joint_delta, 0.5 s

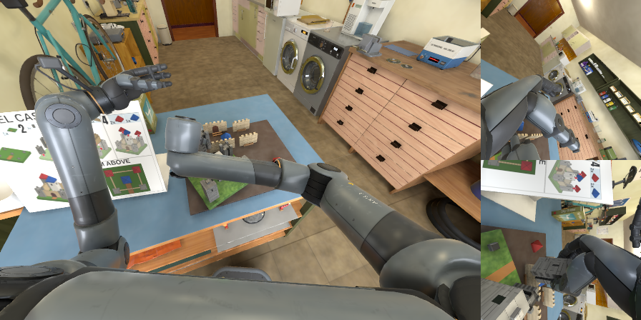R joints 60 7 -66 97 8 -87 18, 536 173 191, 54 -35 -76, 54 84 1, 33, tips 17 22 123, 26 72 124, 6 72 124, -13 42 57. L joints 11 22 24 132 70 -68 78, 548 240 394, 27 -96 3, -95 -26 15, 96, tips 17 13 122, 29 -106 123, 6 -107 125, -18 -107 121. Torso joints 775. Base. Head 3 52. Camera 126 5 591, 62 4 -78, 6 -100 0

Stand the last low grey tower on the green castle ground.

R538392362381488412730485t502522494i499488498m500489496r500499500 L501500499500499500501500 B500500500
